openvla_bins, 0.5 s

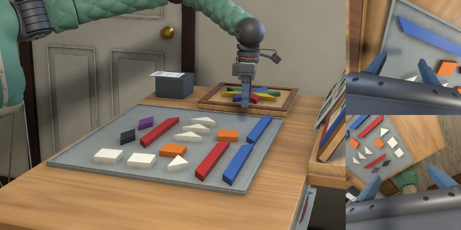R -165 -294 1161, 0 96 29, -63 22 -74, 110. L 222 -43 1619, -3 97 22, -21 21 -96, 75. Camera 508, 0 -96 -29

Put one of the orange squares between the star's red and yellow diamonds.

128 128 128 128 128 128 255 93 153 49 137 118 121 174
